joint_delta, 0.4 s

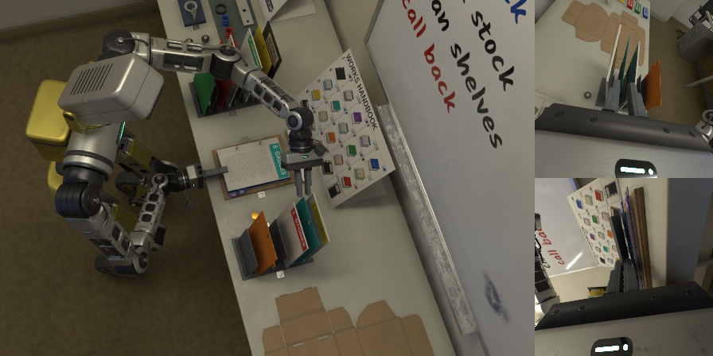R joints 23 19 -94 93 -73 -63 17, 371 59 38, 91 42 -5, -4 -2 -100, 3. L joints 77 13 -67 56 104 -56 -30, 620 -53 273, 22 -79 -57, -89 -41 21, 15. Torso joints 398. Base. Camera 501 -643 1916, 1 35 -94, 99 15 6

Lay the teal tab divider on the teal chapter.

R500500499499497499502497 L478446500439489527464500 B500500500
